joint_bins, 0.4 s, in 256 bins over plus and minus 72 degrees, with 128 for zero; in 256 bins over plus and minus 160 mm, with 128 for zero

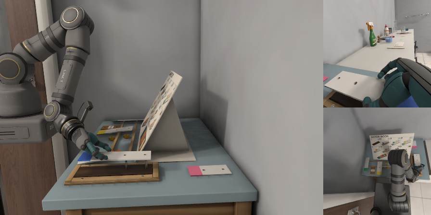R joints -9 50 -34 144 10 -63 95, 395 -208 842, 80 4 -60, 6 -100 3, 31, tips 15 10 97, 13 68 97, 5 38 53. Torso joints 558. Base. Camera 531 -842 1101, 3 98 -20, 100 -3 -3

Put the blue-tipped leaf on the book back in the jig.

127 131 128 126 129 127 130 50 128 128 128 128 128 128 128 128 128 128 128 128 128
